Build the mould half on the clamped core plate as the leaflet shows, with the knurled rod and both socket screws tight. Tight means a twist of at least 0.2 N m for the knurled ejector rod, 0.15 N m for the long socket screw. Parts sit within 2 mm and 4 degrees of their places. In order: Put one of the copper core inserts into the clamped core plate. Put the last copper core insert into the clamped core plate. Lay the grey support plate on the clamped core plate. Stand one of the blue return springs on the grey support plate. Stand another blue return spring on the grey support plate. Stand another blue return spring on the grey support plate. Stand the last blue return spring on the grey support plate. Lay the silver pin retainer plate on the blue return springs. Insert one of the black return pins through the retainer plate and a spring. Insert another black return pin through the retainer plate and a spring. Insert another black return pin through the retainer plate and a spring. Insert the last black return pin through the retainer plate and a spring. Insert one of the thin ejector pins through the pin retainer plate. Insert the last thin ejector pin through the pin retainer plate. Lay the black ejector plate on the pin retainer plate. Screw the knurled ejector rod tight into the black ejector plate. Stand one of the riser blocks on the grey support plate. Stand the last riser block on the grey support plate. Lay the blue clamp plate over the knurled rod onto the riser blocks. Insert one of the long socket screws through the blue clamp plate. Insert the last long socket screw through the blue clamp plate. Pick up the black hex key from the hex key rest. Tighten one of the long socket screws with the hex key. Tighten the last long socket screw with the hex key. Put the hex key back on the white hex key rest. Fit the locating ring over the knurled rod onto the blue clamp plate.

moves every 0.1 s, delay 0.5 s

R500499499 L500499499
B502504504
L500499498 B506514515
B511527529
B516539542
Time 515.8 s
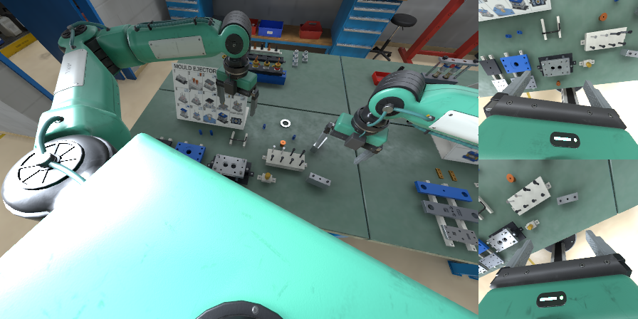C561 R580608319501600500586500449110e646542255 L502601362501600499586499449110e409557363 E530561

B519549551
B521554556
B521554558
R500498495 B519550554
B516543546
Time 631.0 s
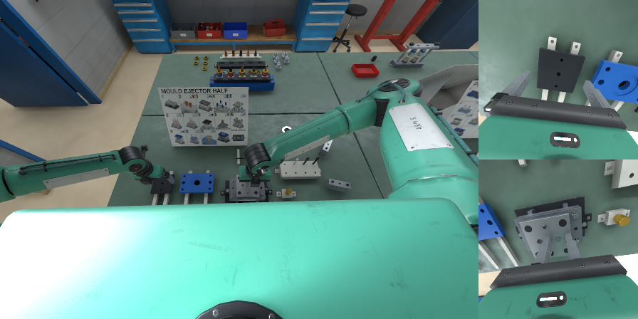C561 R517659313500600499600500501031e602573334 L411676322501600500600499502110e347574271 E498561

R553505531e541485473
R552505532501500499500e537487473
R551505530e531491474
R549504529e526493476
R543504525e521494480
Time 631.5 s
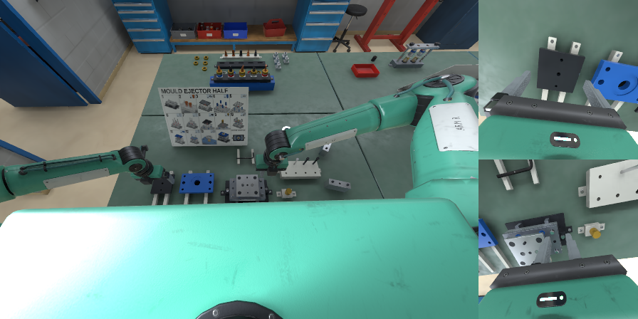C561 R535656324499600499600501501031e618565326 L411676322501600500600500502110e347574271 E498561

R535503520501500500500e514496485
R525502515
R515501509
R508500504
R504499502
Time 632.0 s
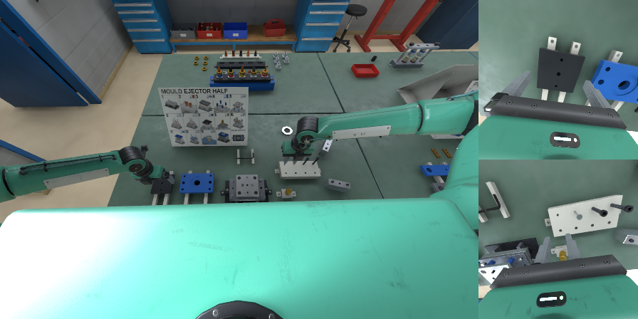C561 R563659340500600499600500501031e637559312 L411676322500600500600500502110e347574271 E498561

hold
hold
hold
R501506499
R501513499
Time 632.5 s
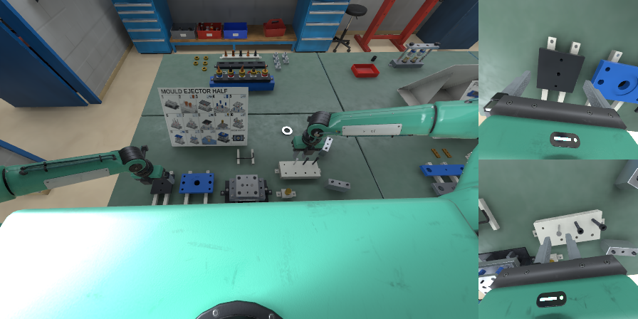C561 R573660346500600500600500501031e642558306 L411676322500600500600500502110e347574271 E498561

R500514499
R500512498
R501507498
R501502499
R500500499
R500500499
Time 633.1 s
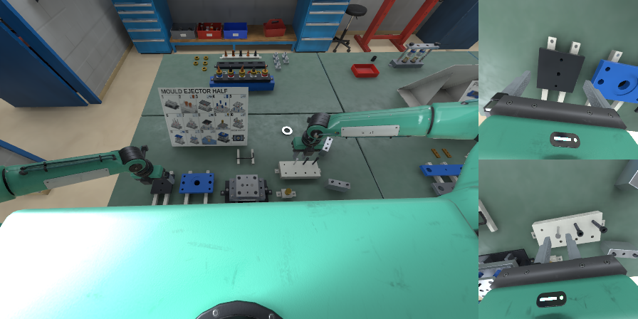C561 R573663347500600500600500501031e642560307 L411676322500600500600500502110e347574272 E498561

hold
hold
R500499499500500499470
hold
hold
hold
